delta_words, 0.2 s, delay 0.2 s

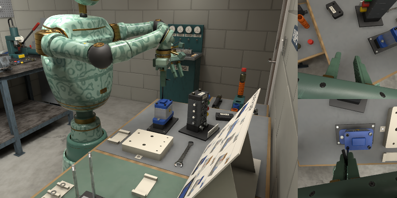R 64 316 1031, 1 100 0, -25 0 -97, 5. L 156 330 1227, 30 82 -49, -85 0 -52, 30. Base. Camera 506, 0 35 93, 100 0 0

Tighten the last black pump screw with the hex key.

R left 2 down 1 near 2 cw 54 close 5 L right 0 B500500500
